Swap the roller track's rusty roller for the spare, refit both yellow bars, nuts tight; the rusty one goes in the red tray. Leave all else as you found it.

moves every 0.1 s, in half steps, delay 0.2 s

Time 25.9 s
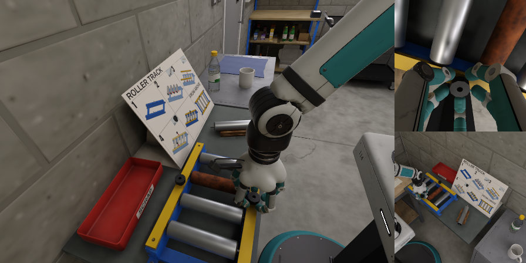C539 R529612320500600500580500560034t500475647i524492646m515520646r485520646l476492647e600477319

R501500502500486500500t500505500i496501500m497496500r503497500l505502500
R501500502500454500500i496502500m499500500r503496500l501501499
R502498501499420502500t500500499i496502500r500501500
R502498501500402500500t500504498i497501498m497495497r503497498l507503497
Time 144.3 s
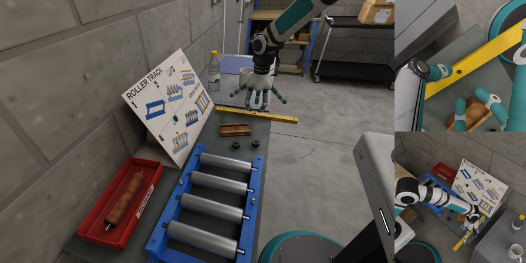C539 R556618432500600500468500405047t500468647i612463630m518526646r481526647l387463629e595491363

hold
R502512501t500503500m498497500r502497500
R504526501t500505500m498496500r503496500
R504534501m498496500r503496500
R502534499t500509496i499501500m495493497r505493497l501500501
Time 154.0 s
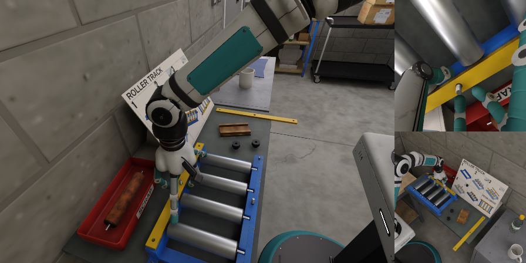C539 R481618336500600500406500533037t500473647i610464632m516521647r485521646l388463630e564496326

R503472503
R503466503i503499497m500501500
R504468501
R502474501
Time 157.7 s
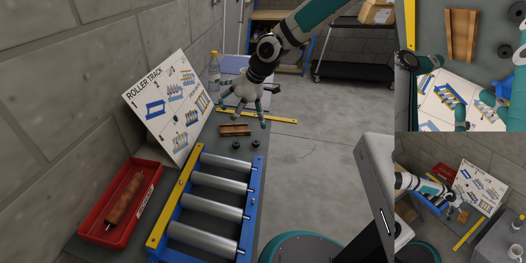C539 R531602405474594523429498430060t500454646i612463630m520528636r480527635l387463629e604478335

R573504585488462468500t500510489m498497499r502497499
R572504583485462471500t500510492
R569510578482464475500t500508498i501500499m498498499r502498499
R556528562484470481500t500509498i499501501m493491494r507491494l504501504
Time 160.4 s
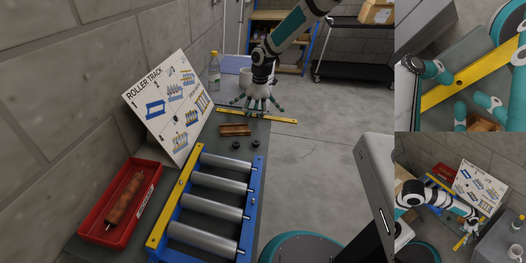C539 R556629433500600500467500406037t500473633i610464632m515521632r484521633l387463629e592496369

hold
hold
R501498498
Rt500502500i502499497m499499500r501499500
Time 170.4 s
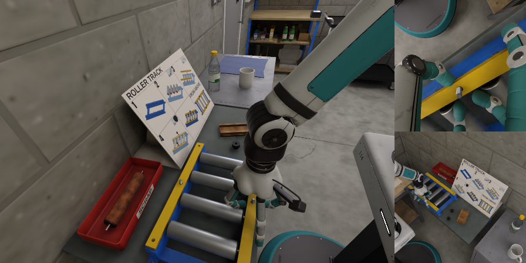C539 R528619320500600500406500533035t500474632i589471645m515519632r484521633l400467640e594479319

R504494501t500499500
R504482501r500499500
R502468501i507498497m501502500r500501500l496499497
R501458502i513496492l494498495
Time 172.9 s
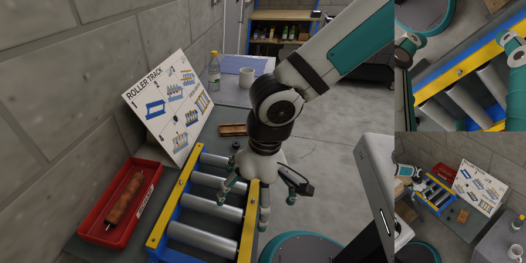C539 R528606321499600500405499532148t500421646i579474647m549567647r451568647l421474647e604476319

R488486578513472537500t500504500i490503500m494492499r506492499l510503500
R487492581520470536500t500504500i490504500m494492500r506492500l510503500
R485494583524470535500t500505500i490504500m494492500r506492500l510503500
R487494581526472527500t500506500i489504500m494491500r507491500l511504500
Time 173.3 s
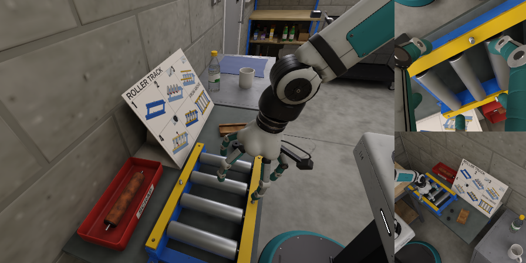C539 R525602335475597505404474513126t500428647i567478647m541557646r458557646l433478647e615475319

R491496580528474518500t500507500i489503500m493491500r507491500l511504500
R496498580526474505500t500508500i489503500m493491500r507491500l511504500
R503500577521474491500t500508500i489503500m493491500r507490500l511503500
R507502576514474477500t500508500i489504500m493491500r507490500l511503500
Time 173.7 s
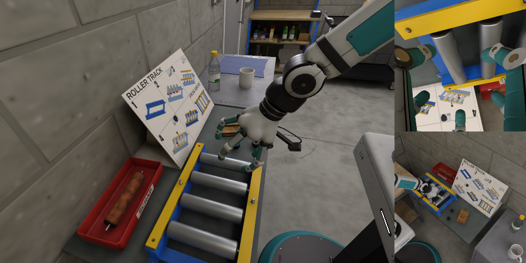C539 R522601352457589515410458487103t500436647i554482647m534546646r466547647l446483647e619475319

R513504576507472465500t500509500i489504500m493490500r507490500l511503500
R516504574500472461500t500510500i489504500m493490500r507491500l511504500
R516504572494472459500t500510500i489503500m494491500r506491500l510504500
R515510568490472460500t500510500i495501500m497496500r503496500l505502500
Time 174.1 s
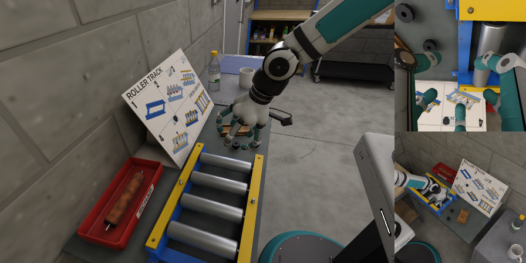C539 R524602368471595514409478465077t500447647i541487647m525535647r475535647l459486647e611475323

R515520562488474466500t500511500i496501500m498496500r502496500l504501500
R512534549490480477500t500511500r501498500
R507550529493488486500t500510497i484506494m490486494r510486494l516505494
R505552512t500501500i499501500m499500500r501499500l501500500
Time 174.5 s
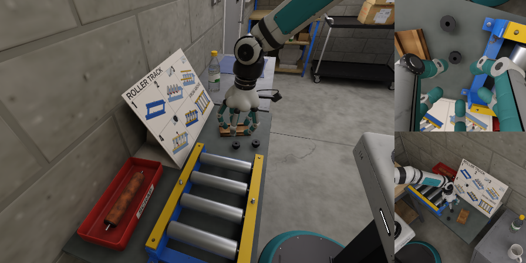C539 R528607383497600502415498447055t500463647i533489647m521528647r479528647l467489647e595481337

R503542503499500498500t500500501i501500500m500501500r499501500l499500500
R502526499500500500500i507498502m504506502r496506502l493498502
Rm502503501
Ri502499501r499502501l498499501
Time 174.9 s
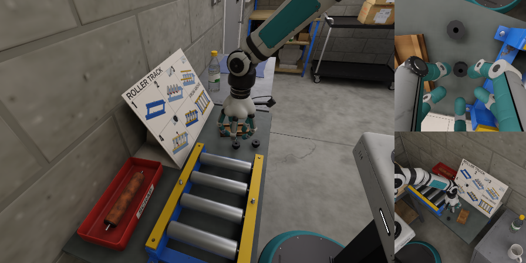C539 R528616384500600500417500445049t500465647i530490646m518526646r481526646l470490646e589484341

R502498501
hold
R504506501t500504499i497501500m499498500r502498500l503501500
R506520500t500506500i495502500m498497501r503496500l505502500
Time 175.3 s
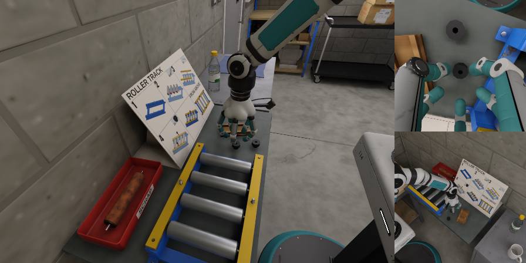C539 R528616384500600500417500445052t500466647i532490647m520527646r480527647l468489647e589484341

R506534500m498497500r503496500
R504540499t500501500i499500500m500499500r500499500l501500500
R502538501t500507497i491503496m494492496r506492496l509503496
R502530501t500501500i498500500m499498500r501499500l502501500
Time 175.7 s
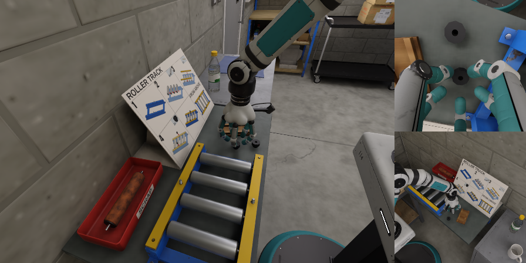C539 R528622384500600500417500445043t500471647i528491647m518525647r483524647l472491647e587485343

R504518499i500500501r500500501l500500501
Rm501502502
R502500501
hold
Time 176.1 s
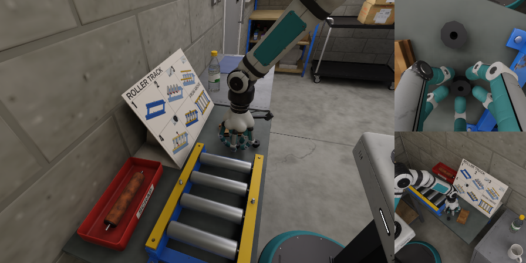C539 R529628384500600500417500445038t500473647i526492646m516522646r484522646l474492646e583488346

hold
Rt500504500i497501500m498497500r502497500l503501500
R502498499t500507500i493502500m496494500r504494500l507502500
Rt500505500i490503500m494492500r506492500l510503500
Rt500505500i495502500m496495500r503495500l505502500
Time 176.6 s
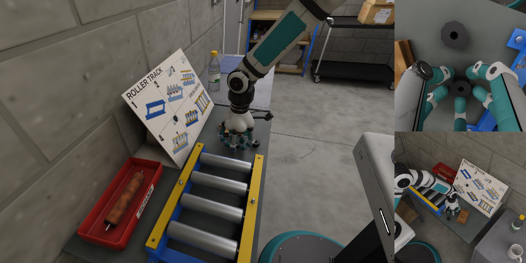C539 R529628384500600500417500445038t500473647i526492647m516522647r484522647l474492647e583488346

Rt500505500i499500500m497495500r501499500l505502500
Rt500505498i492503496m495494496r505494496l507503496
Rt500509494i485505491m491488491r509487491l514505491
Rt500513492i480506488m488484487r512483488l519506488
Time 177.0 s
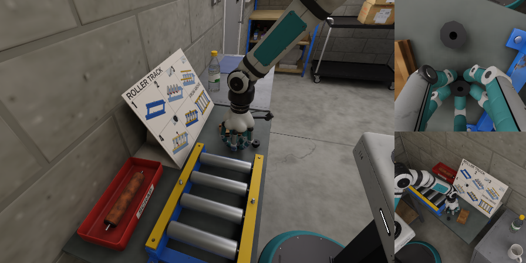C539 R529627384500600500417500445026t500479648i521493648m512517648r487517648l480493648e583488346

Ri481506489m489485489r511484489l518506489
Ri482506490r511485490
R502492501
R502480501i482505490
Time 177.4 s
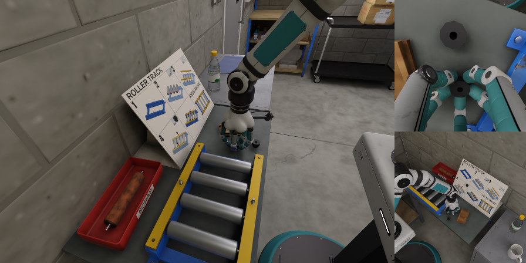C539 R529628384500600500417500445024t500480646i519494646m511516646r488516646l481493646e583488346

R502460501
R502438501
R501420498501498502500
R498410493501494502500
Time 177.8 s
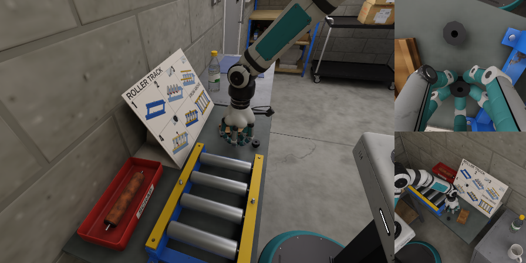C539 R528620384500600500417500445024t500480646i519494646m511516646r489516646l481493646e588485342

R489422485504482507500
R476448473511464513500
R466472462518452519500
R462486455521444524500
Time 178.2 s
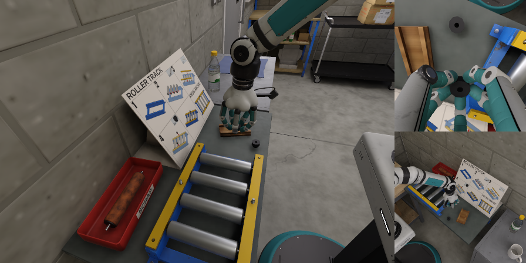C539 R525604381494600504426498433024t500480646i519494646m511516646r489516646l481493646e597480334

R461492453523442524500
R461492453526442525500l517508490
R461494453527442524500
R460494455527442522500
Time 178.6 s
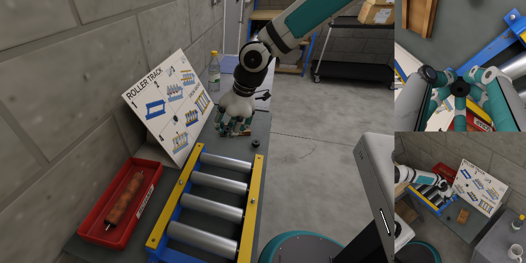C539 R516602372473595514460502408024t500480646i519494646m511516646r489516646l481494646e603477328

R458496454527442515500
R458496454525444508500
R458498454521444497500
R458500456518444488500
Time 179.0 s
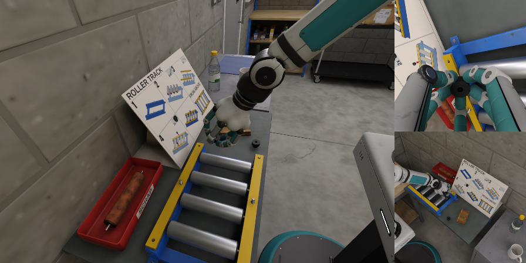C539 R506601361456588517501519402024t500480646i519494646m512516646r489516646l481494646e604477325

R456502455514444479500
R454502453510444470500
R456502454507444465500
R456502455505442464500i482504490r509485490
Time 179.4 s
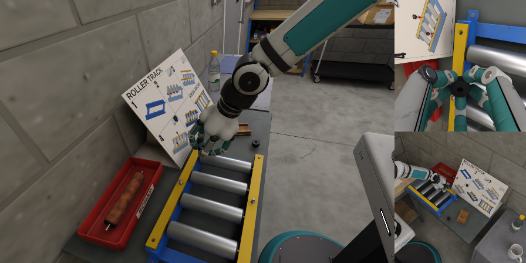C539 R496602351464593510544526414024t500480646i519494646m512516646r489516646l481494646e595479325

R456502455505440466500
R456504455502440468500
R461506459499446471500
R469510467498456477500
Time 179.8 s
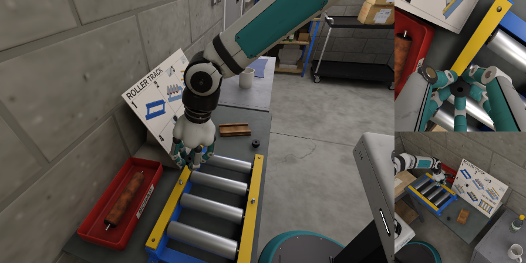C539 R488603342484599503578514439024t500480646i519494646m512516646r488516646l481494646e584483326

R481516478498470485500
R492522492500486492500
R501518498501496498500
hold
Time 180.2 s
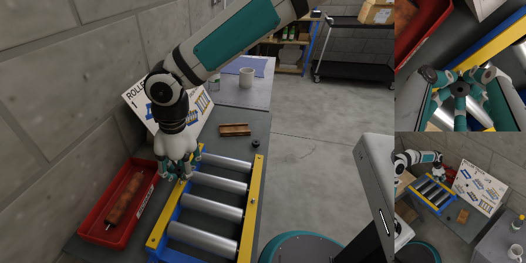C539 R482607336500600500593500464024t500480646i519494646m512516646r488516646l481494646e569492325

hold
R502498501
hold
R501502502
R501506502
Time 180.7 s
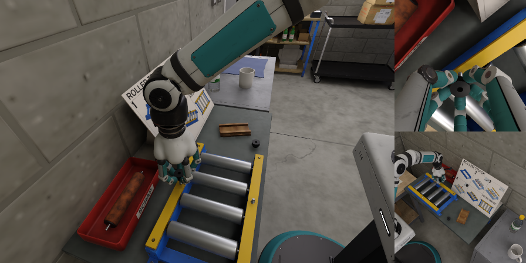C539 R482608335500600500593500464024t500480646i519494646m512516646r488516646l481494646e569492325

R502512501
R504512501t500513493m489487491r510486491l518506489
R504512501
R504512501
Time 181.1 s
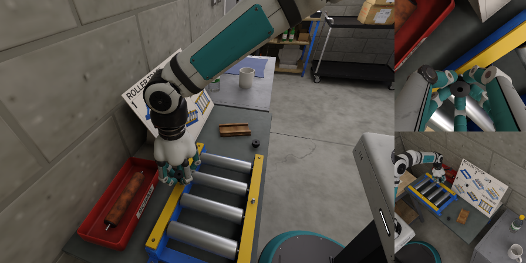C539 R482610335500600500593500464024t500480646i519494646m512516646r488516646l481494646e568493325

R502508501
hold
R502500501
hold
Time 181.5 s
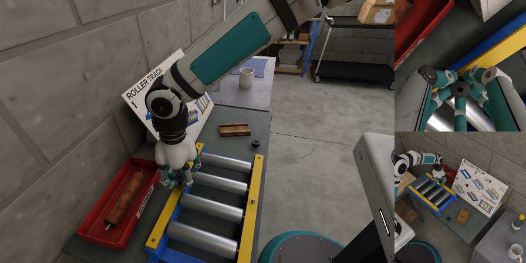C539 R482612336500600500593500464024t500480646i519494646m512516646r489516646l482494646e567493325

hold
R502500501500542500500
R502500501500586500500
R502500501498604499500
R501500502498608499500
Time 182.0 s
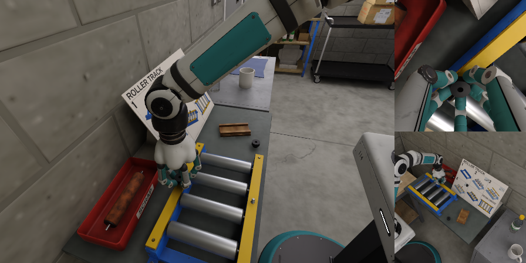C539 R482612336500600501578500438024t500480646i519494646m512516646r489516646l482494646e567494325

R502500501500608500500
R502500501500608500500
R502500501500608500500
R502500501500606500500i482505490r509485491l517507490
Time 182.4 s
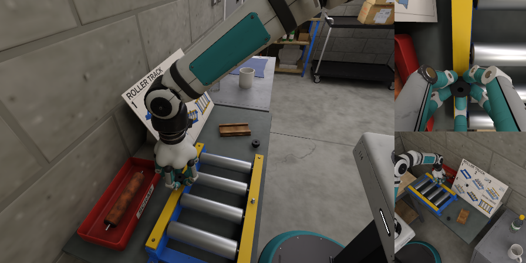C539 R482612336500600500511500401024t500480646i519493646m512516646r489516646l482494646e567494325

R502500501500606500500
R502500501500608500500
R502500501500608500500
R502500501499606502500
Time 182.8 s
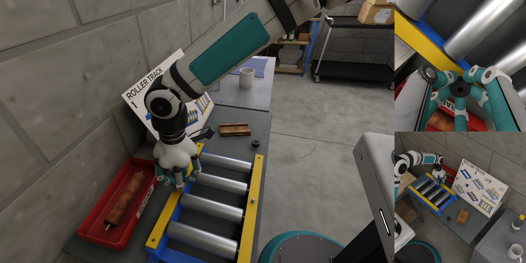C539 R482612336500600500437500422024t500480646i519493646m512516646r489516646l481494646e567494325

R502500501499606502500
R502500501500608500500
R502502501500608500500
R502500501500606500500
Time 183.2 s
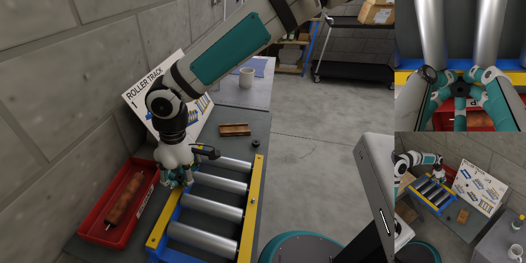C539 R482612336500600500401500490024t500480646i519494646m512516646r488516646l481494646e567494325

R502500501500606500500
R502502501499606502500
R502500501499606502500
R502500501500606500500
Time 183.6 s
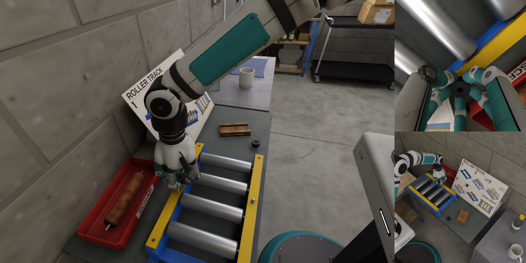C539 R482612336500600500423500563024t500480646i519494646m512516646r488516646l481494646e567494325

R502502501500606500500t500513493l517505490
R502500501500606500500
R502500501499606502500
R502502501499606502500
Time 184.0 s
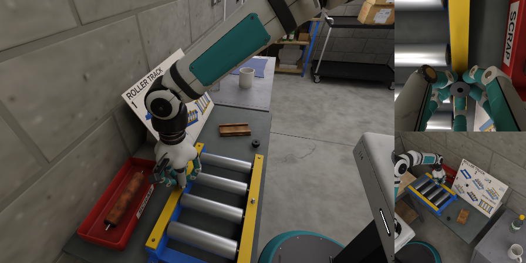C539 R482612336500600500491500600024t500480646i519494646m511516646r488516646l481494646e566494325

R502500501500606500500
R502500501500606500500
R502502501500606500500
R502500501499606502500
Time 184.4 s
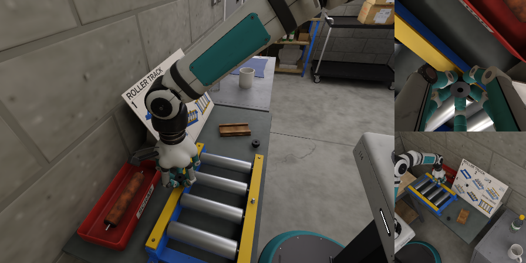C539 R482612336500600500564500577024t500480646i519494646m511516646r488516646l481494646e567494325

R502500501499606502500
R502502501500578500500
R502500501500536500500
hold
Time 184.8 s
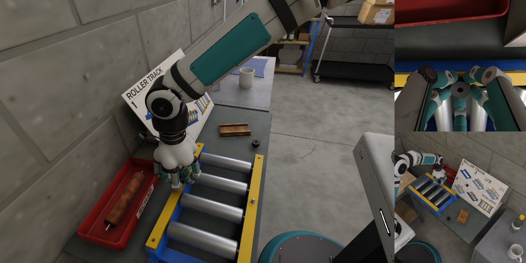C539 R482613336500600500599500516024t500480646i519494646m511516646r488516646l481494646e567494325

hold
Rt500509495i488503493m492490493r507490494l512505493
R502500501500494500500t500503499i496501499m498497499r502497499l504501499
R502500501500492500500t500499500i501500500m500501500r499500500l499500500
R501502502500486500500
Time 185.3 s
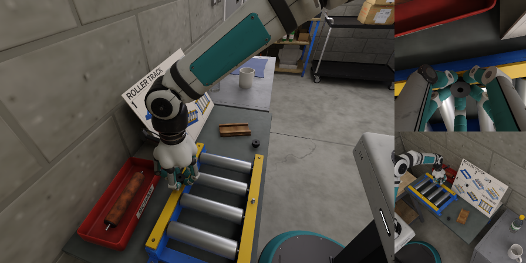C539 R482612336500600500599500512024t500480646i519494646m512516646r488517646l481494646e567494325

R501502502500454500500t500499500m500500499r500500499
R502500501500418500500t500499500i500499500m501500500r500501500l499500500
R504498501498400501500t500497500i502498500m502501500r499502500l497499500
R503496503498396501500r499503500
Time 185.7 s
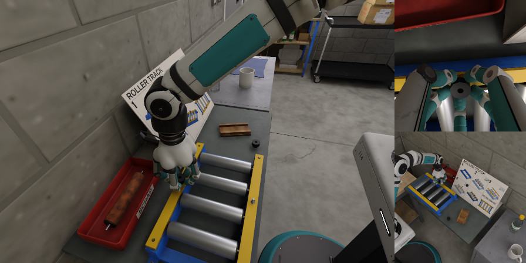C539 R482613336500600500593499536028t500479646i521494647m512519647r486518647l479493647e566494325

R503496503500396500500t500499500
R502496501502394501500t500499500i502500500m501501500
R502498501500394500500l499500500
R502498501500394500500t500499500i501500500
